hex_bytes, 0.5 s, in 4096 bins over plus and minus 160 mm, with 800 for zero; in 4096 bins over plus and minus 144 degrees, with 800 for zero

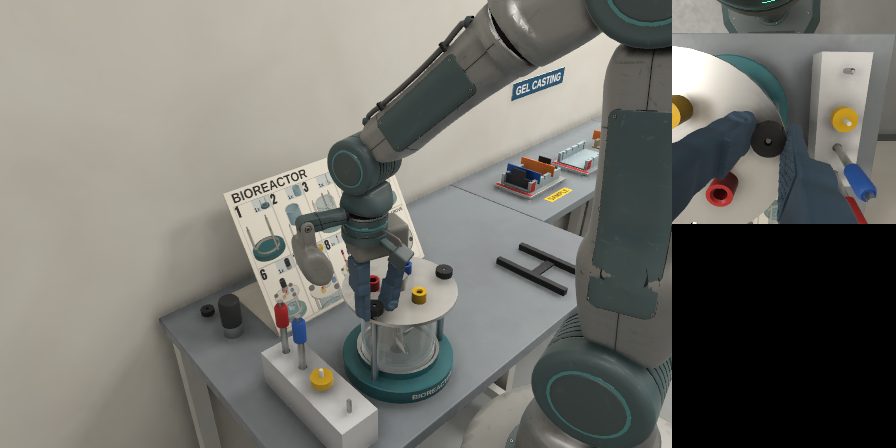R 27 513 632, 0 100 0, -92 0 -39, 26. Base. Camera 698, -2 49 87, 100 4 0

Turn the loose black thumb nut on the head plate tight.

76E79E802801801B84FF6800800800
